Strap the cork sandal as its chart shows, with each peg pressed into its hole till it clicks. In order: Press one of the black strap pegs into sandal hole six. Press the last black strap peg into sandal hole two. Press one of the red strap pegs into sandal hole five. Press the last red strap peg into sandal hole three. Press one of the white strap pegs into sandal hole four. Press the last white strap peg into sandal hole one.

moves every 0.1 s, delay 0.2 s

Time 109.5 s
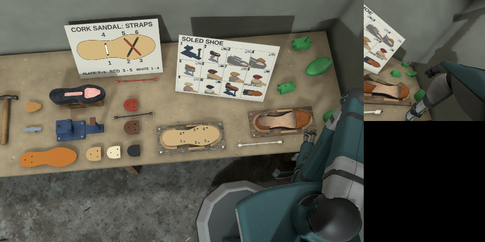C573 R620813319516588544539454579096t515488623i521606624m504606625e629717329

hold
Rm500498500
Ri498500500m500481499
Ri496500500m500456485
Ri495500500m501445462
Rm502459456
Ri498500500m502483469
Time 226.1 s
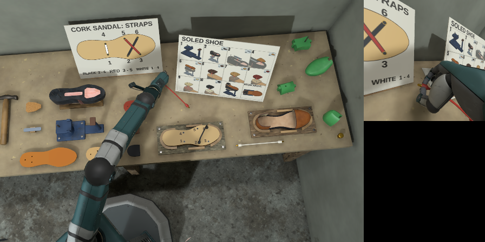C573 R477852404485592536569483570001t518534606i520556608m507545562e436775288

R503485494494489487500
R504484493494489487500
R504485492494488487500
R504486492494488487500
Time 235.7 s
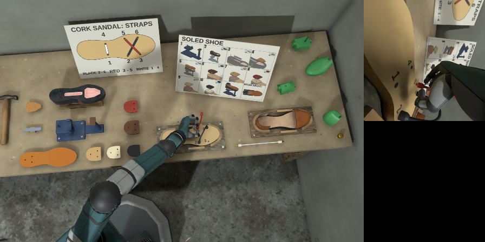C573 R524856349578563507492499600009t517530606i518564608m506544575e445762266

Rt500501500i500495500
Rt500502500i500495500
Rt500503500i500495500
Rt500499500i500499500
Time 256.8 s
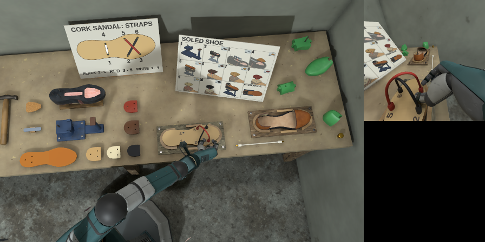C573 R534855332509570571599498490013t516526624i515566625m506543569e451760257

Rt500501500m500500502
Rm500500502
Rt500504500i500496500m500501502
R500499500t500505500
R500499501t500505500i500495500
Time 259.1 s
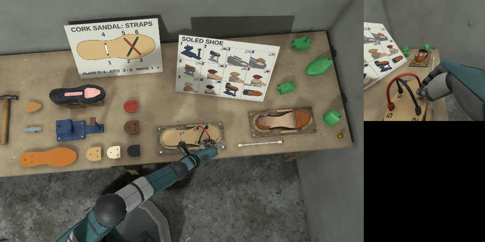C573 R534854332511570571599492493000t516538624i516555625m507544565e450759257

R500509499499498493500
R501510500499498494500
R501511500499498494500
R502511500499498495500
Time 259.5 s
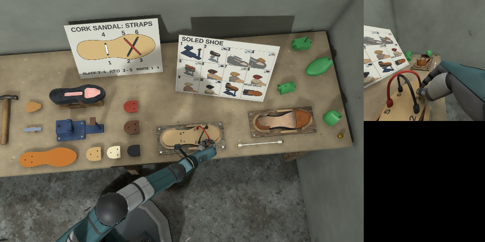C573 R534854332516568571598480497000t517539624i517555625m507544563e451760258

R501510499499499495500
R501511499499499496500t502529487i505471485m500501500
R501511499499499497500t501526489i505474487
Rt501526488i505472486m500500501
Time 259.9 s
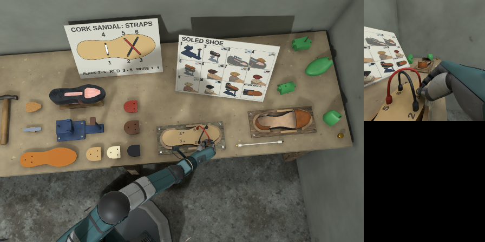C573 R534855332520567571596472499000t518539624i517555625m507544563e453762259

Rt500527487i505471485
R502510500499500500500t500528486i506470484
hold
Rt500530485i506468483
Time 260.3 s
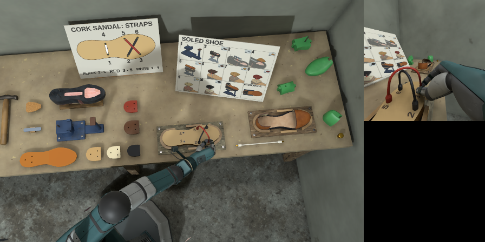C573 R534855332522566572595469500000t519540624i517556626m507544564e453762259

hold
R501505500t499520491i504477489m500500502
R501502500500500502500t497502498i501496497m500498504
R502501500500502506500t496488500i499509499m500499505
R503500500500503511500t496486501i499511500
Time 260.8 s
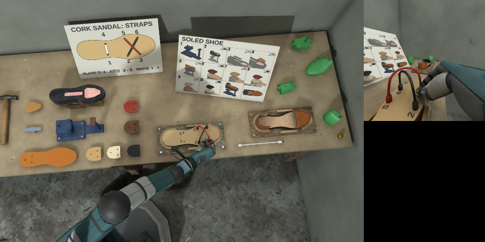C573 R534855332521567572595469500000t519539624i516556626m507544565e453762259

R503499500500504514500t496485501i498512500m500500503
R502497498499504513500t498493501i499505501
R498495487499504508500t500499500m500500502
R495492476500503502500m499500502
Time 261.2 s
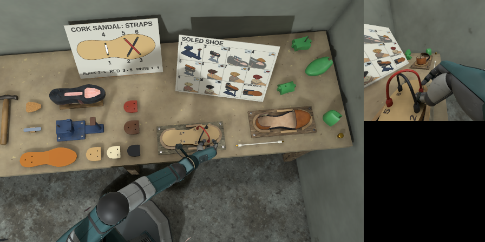C573 R534855332513569571599486495015t515525624i515568625m507543570e452761258

R497489471499503497500m499500502
R502488471499502495500t500501500m500500502
R505489475499502495500m500501502
R504491482499502496500
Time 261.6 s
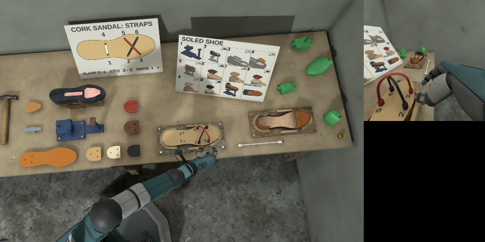C573 R533851322516570569599487490015t515526624i515568626m506543572e448756253

R502496490499501498500
hold
R501500499
hold
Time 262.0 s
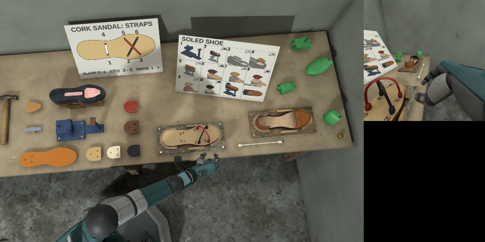C573 R534848315521570568598482489015t515526624i515568626m506544574e445754249

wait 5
Rt500499500i500501500
Rt500491502i499510502
Rt500478502i500524501
Rt500468500i500532498
Rt500471497i501526496
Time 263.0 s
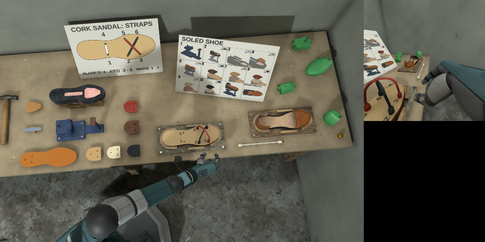C573 R535848315521570568598482489023t515521625i515575627m506544574e445754249

hold
hold
hold
hold
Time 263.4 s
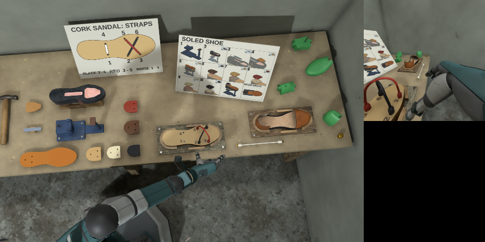C573 R535848315521570568598482489069t515490624i515604624m506544574e445754249

R492485493496499501500t501511501i500487501
R482470486492497503500
R476461482489496504500t500513500i500488498
R476460482488496504500t500510495i500489488
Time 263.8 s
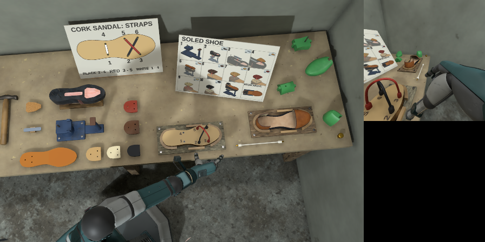C573 R532844313519573565598483490061t515494624i515596626m506544574e443752247

R479464484490496504500t499512489i500488483
R482471487492497504500t501512484i501490486
R490483494495498502500t501510487i501491493
Rt501512492i501490498
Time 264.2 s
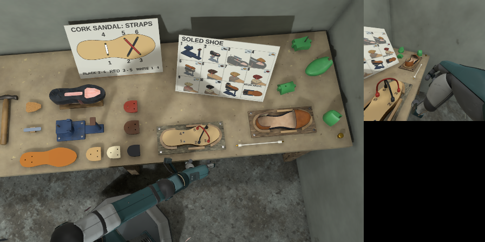C573 R522829305512583555599487498036t515510617i516579611m506544574e425745236

Rt501510497i501495500
R500500500t500505499i500495500
Rt500501500i500497500
hold
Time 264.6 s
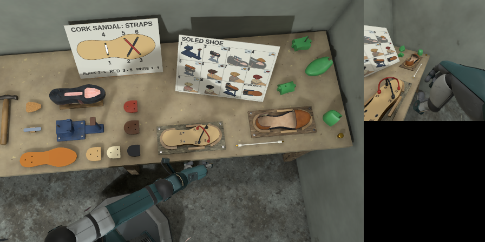C573 R520826304510585552599489500018t517523607i517570608m506544574e421744233

Rt500502500 B500500507
B500500518
Rt500503499i501495499m500500499 B500500531
R499500501t501502500i500499500m500500501 B500500543
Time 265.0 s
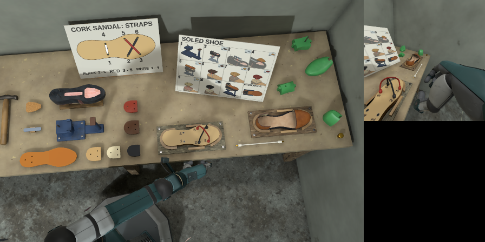C573 R519826305509585552599489501016t517525607i517567608m506544574e421744233

Rt501504499i501496499m500500499 B500500554
Rt501501500i500502500m500500501 B500500562
R500500500500500500500 B500500569
B500500573
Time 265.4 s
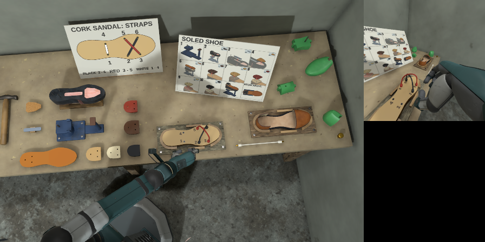C573 R508826317503585553598489513012t517527606i518565607m506544574e419744233

B500500575
R499500500 B500500574
B500500572
B500500567
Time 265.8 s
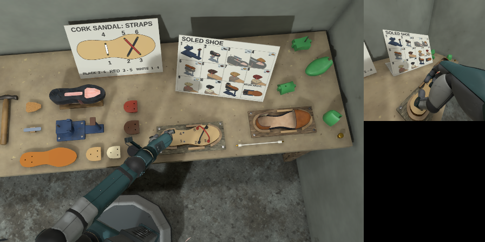C573 R483826333491585552593489534012t518528606i518567607m506544575e415744232

B500500560
B500500551
R500500500 B500500540
R501500500 B500500528
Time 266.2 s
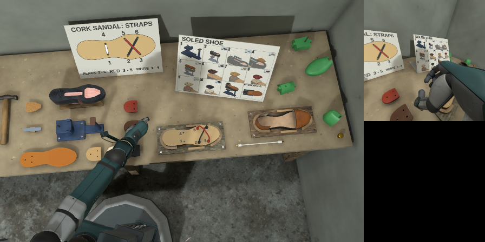C573 R455826344479585549583489554013t518528606i518567608m506544575e411744231

B500500516
R501500500 B499500505
B495500502
B490500503
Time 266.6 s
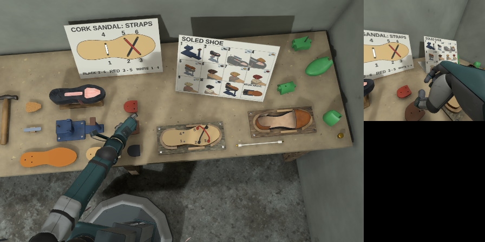C573 R446826347476585547579489560013t518528606i518567608m506544575e410744230

B484500506
B478500509
B472500511
B466500513
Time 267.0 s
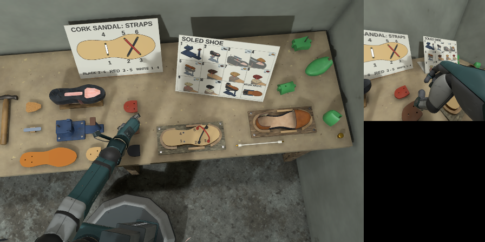C573 R449826346476585547578489561013t518528606i518567608m506544575e414744229

B462499516
B457499518
B452499518
B448499519
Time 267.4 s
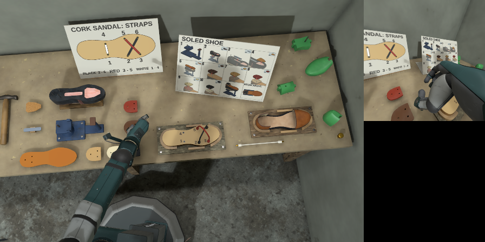C573 R458826345473585546575489565013t518528606i518567608m506544575e427744226

R500500500 B444499522
B440499523
B437499525
B435498526
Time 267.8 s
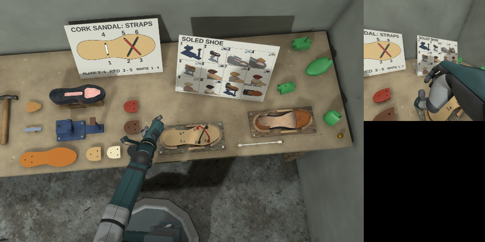C573 R474826343471585544571489569013t518528606i518567608m506544575e449744223

B433498528
B431498527
B428498527
R496500498 B427498529
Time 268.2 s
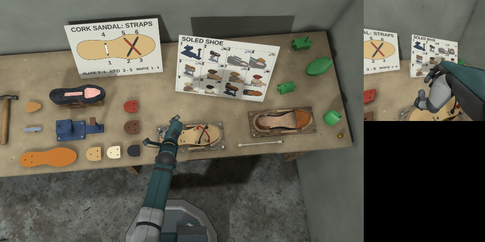C573 R492826343467585542565489575013t518528606i518567608m506544575e477744221

B428498528
B428498528
B428498527
B428498527
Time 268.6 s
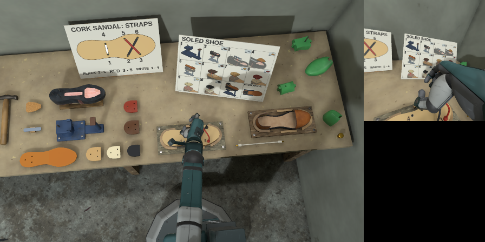C573 R512826344463585538558489581013t518528606i518567608m506544575e508744222

B430498527
B432498527
B434498525
B437498524
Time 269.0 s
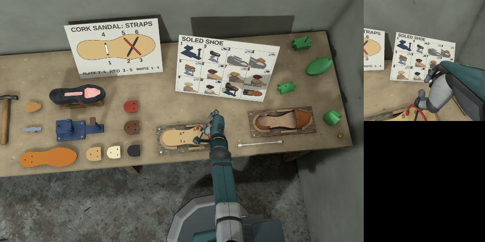C573 R532826347460585535551489585013t518528606i518567608m506544575e538744225

B440498523
B443499521
B447499519
B452499519
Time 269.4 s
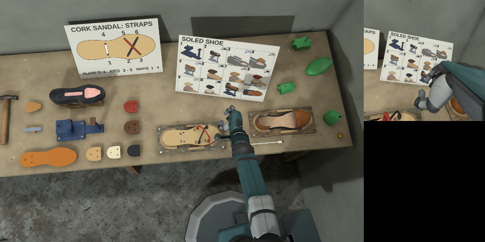C573 R548826351457585532544489589013t518528606i518567608m506544575e565744230

B456499518
R500500500 B461499515
B467499513
B472499510
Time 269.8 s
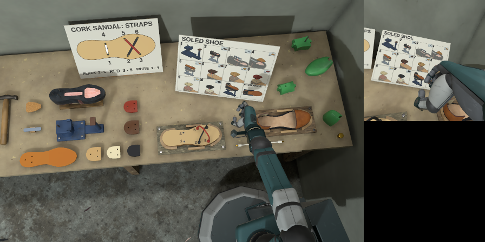C573 R561826355456585529539489591013t518528606i518567608m506544575e585744235

B477499508
B482500505
B488500504
B494500504
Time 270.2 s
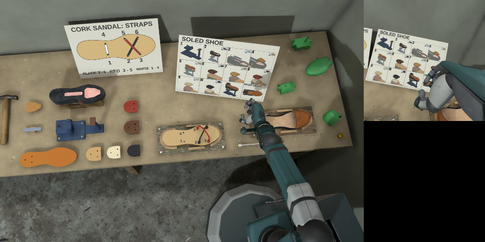C573 R568826358455585528536489592013t518528606i518567608m506544575e597744239

hold
hold
hold
hold
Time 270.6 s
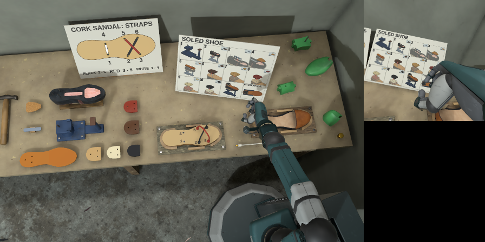C573 R570826359455585528536489593013t518528606i518567608m506544575e600744240

hold
hold
hold
R503512492498499498500
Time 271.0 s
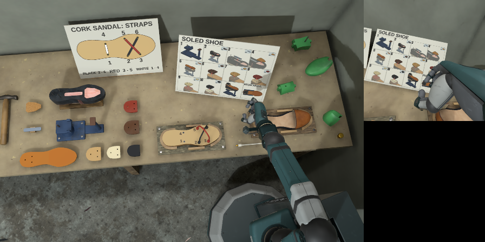C573 R570826358455585528536489593013t518528606i518567608m506544575e600744240

R505524484496498496500
R506531480496497495500
R507535478495496494500
R508536477494496494500
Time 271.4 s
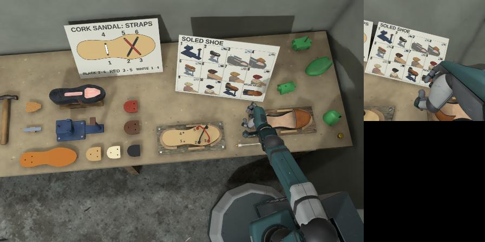C573 R571833354457587524533491594013t518528606i518567608m506544575e600744240

R508536476494496494500
R508534477495496495500
R507531480495497495500
R505525484495497496500
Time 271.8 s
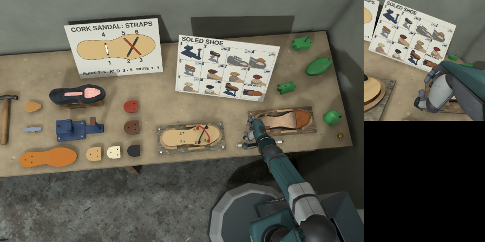C573 R575849343464592514527496596013t518528606i518567608m506544575e600744242

R504519488496498497500
R503510493
hold
R500500500
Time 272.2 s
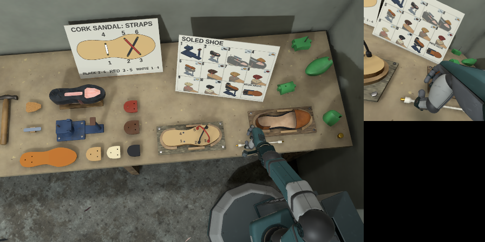C573 R577859336469595507524500597013t518528606i518567608m506544575e600745245

hold
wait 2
R492507494500498500500
R484514489500495500500
R483518489500495500500
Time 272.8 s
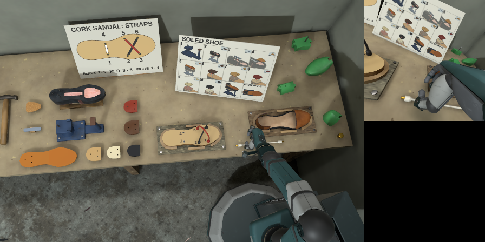C573 R577860336469595507523500597013t518528606i518567608m506544575e600745245

R486519491500497501500
R492518494500498501500
R497514498
R499507500
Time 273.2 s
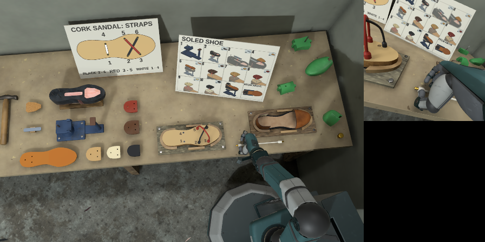C573 R571868331468595505517500598013t518528606i518567608m506544575e597746250

R499502500
Rt499500500
R500500500500500500500
Rt500505500i500495500
R500501500
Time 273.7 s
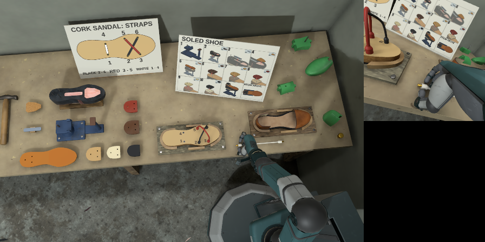C573 R570870331468595505517500599012t518528606i518567607m506544575e596747254

Ri500495500
Ri501495500
R500502500i501495500
Rt500501500i501495500
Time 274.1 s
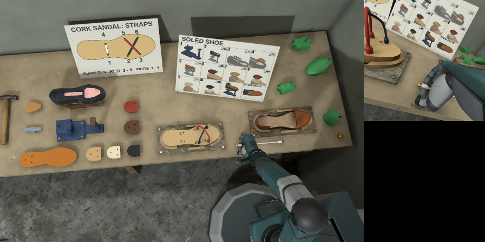C573 R570870331468595506517500599006t518532606i518562608m506544575e596747254

Ri499500500
Rt500505498i501495497m500500498
Rt501513494i502488493m500500497
R500501500t502517490i504484489m500500497
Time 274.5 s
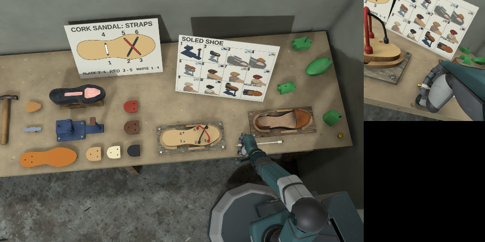C573 R570870331468595506517500599003t518533606i519558608m506544575e596747254

Ri503485491m500500497
Rt501517491i503485492m500500497
Rt500512494i502489495m500500497
Rt500508497i501492497m500500497
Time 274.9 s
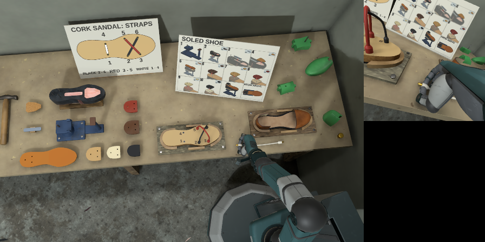C573 R570871331468595505517500599000t519535605i519556606m506544571e596747254

Rt501510495i502490495m500500497
Rt501512494i503488494m500500497
R500499500t501515491i503486491m500500497
R499488500t501517490i503484490m500500497
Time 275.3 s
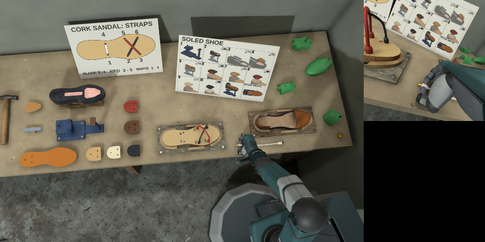C573 R570870331468595506517500599000t519535606i519557607m506544567e596747254

R498477499501498499500i503485491m500501498
R493472496503493497500t500512493i502489494m500501498
R488474494504488494500t500508496i501492496m500501498
R485479493505486493500i501493496
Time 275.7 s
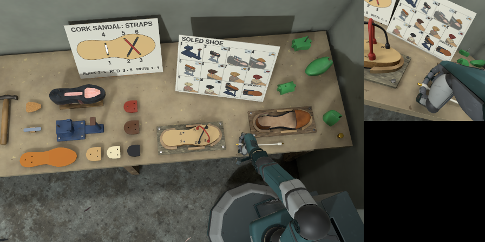C573 R569864331469595506514498599000t518535606i519556607m506544563e598746249

R484483493506485493500t500508496
R483486492506485492500
R483486492506485492500
R483486492506485493500
